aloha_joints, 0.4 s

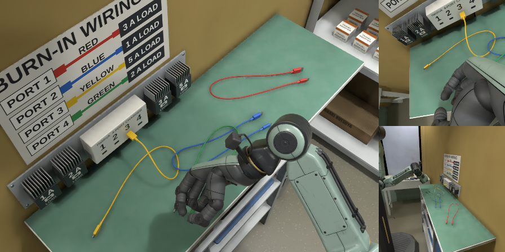R joints 68 -11 132 43 -101 50, 381 -201 149, 62 63 -46, 33 -74 -59, 6, tips 22 38 129, 24 74 131, 8 52 89, -13 48 80. Torso joints 710. Base. Camera 443 101 928, -12 -55 -82, -98 21 0
[1.179, -0.189, 2.309, 0.745, -1.768, 0.873, 0.06, 0.022, 0.038, 0.129, 0.024, 0.074, 0.131, 0.008, 0.052, 0.089, -0.013, 0.048, 0.080, 0.710, 0.000, 0.000, 0.000]

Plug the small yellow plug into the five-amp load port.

[1.067, -0.134, 2.234, 0.680, -1.673, 0.649, 0.05, 0.022, 0.038, 0.129, 0.024, 0.074, 0.131, 0.008, 0.052, 0.090, -0.013, 0.048, 0.081, 0.710, 0.000, 0.000, 0.000]
